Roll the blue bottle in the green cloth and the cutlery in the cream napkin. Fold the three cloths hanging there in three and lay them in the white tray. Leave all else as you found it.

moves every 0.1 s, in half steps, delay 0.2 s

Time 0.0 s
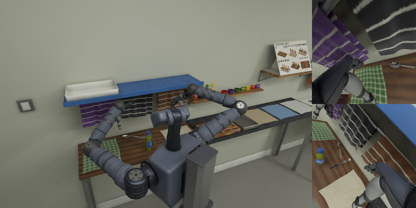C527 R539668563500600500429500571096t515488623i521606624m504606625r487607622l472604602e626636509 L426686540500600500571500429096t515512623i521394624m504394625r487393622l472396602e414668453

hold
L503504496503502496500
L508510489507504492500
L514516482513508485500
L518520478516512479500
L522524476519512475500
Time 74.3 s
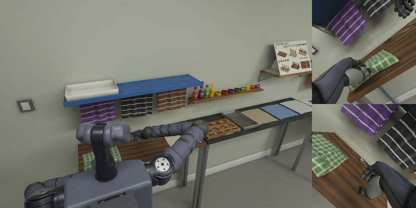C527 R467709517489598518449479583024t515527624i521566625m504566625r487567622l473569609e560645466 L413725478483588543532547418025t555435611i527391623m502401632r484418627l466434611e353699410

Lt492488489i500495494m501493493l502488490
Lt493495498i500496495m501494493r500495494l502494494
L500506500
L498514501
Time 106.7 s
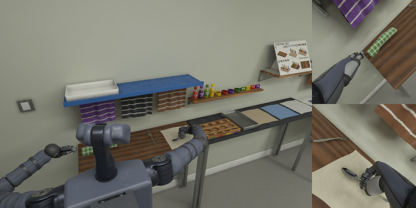C527 R550735568487597521451476584000t515539623i521554625m505553624r487551621l472553609e561669465 L363711476498600508517509402030t556396574i527357597m504347602r482355597l460377585e325678380

Ri500509501m500510501r500511500
Rl501505500
hold
Rt501498501
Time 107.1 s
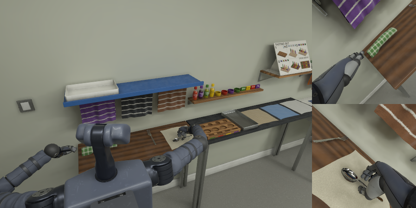C527 R549734568487597521451476584024t515527624i521567625m505566625r487567621l472566609e561669465 L363711476498600508517509402030t556396574i527357597m504347602r482355597l460377585e325678380

hold
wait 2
R499492498e506502495
R498480496e513498489
R498466496e516490488
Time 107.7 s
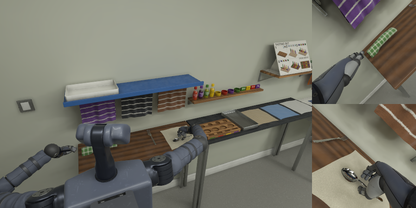C527 R550734568488597521451476584025t515527624i521567626m505567625r487568621l473570609e561669465 L363711476498600508517509402030t556396574i527357597m504347602r482355597l460377585e325678380

R498460496
R498466496t500501500
R498478496
R499490498
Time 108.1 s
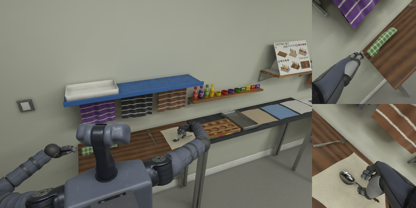C527 R549728567488597521451476584027t515526625i521567626m505567625r487568621l473570609e564667463 L363711476498600508517509402030t556396574i527357597m504347602r482355597l460377585e325678380

hold
hold
hold
R485486487497502499500
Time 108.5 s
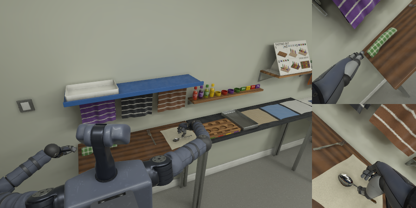C527 R549725567488597521451476584026t516527625i521567626m505567625r487568621l473570609e565665462 L363711476498600508517509402030t556396574i527357597m504347602r482355597l460377585e325678380

R472472474496502497500
R456458459496502496500
R444454450494502496500
R435460445494502496500
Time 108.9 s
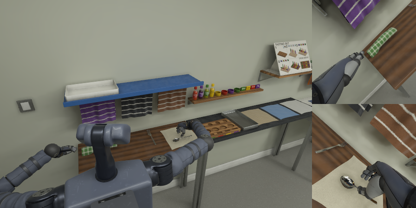C527 R546722564489597519451478584026t516527625i521567626m505567625r487568621l473570609e568663459 L363711476498600508517509402030t556396574i527357597m504347602r482355597l460377585e325678380

R430472443495502498500
R428480444
R426482445498502501500
R423482444
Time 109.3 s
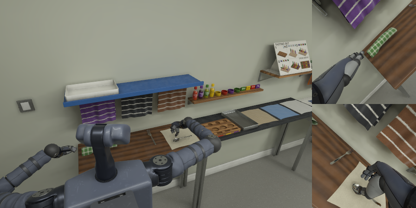C527 R532714553492598516452482586026t516527625i521567626m505567625r487568621l473570609e575658451 L363711476498600508517509402030t556396574i527357597m504347602r482355597l460377585e325678380

R423484444498502501500
R423488444498502501500
R423490447500502500500
R423492447500502500500
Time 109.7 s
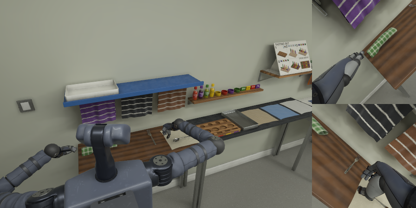C527 R516710540492598515453483587026t516527625i521567626m505567625r487568621l473570609e577657447 L363711476498600508517509402030t556396574i527357597m504347602r482355597l460377585e325678380

R421492448498502501500
R420492450498502501500e484494526
R420494450500502500500e478494533
R418496451500502500500e473498540
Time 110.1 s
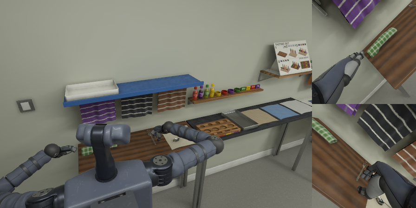C527 R499708529492598515454483587026t516527625i521567626m505567625r487568621l473570609e576657449 L363711476498600508517509402030t556396574i527357597m504347602r482355597l460377585e325678380

R422498454e467502541
R438498466500502500500e471498536
R460498477
R481500489
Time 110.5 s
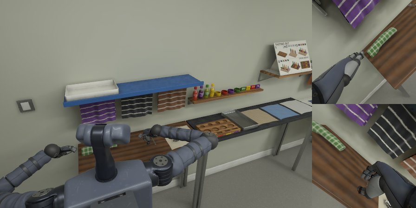C527 R481707518492598516456483588026t516527625i521567626m505567625r487568621l473570609e570657457 L363711476498600508517509402030t556396574i527357597m504347602r482355597l460377585e325678380

R496500496
hold
hold
hold
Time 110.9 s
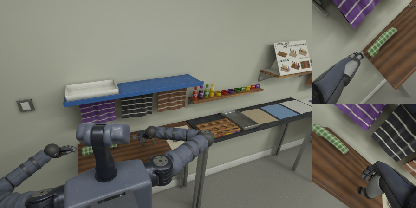C527 R476707515493598516456483588026t516527625i521567626m505567625r487568621l473570609e567656460 L362711476498600508517509402030t556396574i527357597m504347602r482355597l460377585e325678380

B500500497
B500500490
B501500483
B501500476
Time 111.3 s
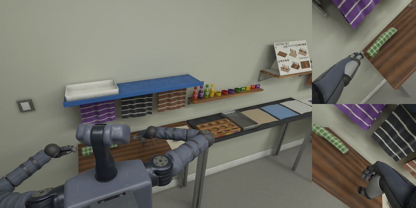C527 R476707515493598516457483588026t516527625i521567626m505567625r487568621l473570609e567656460 L363711476498600508516509402030t556396574i527357597m504347602r482355597l460377585e325678380

R503500501 B501500470
L503500501 B501500463
B501500457
R502500499 B502500451
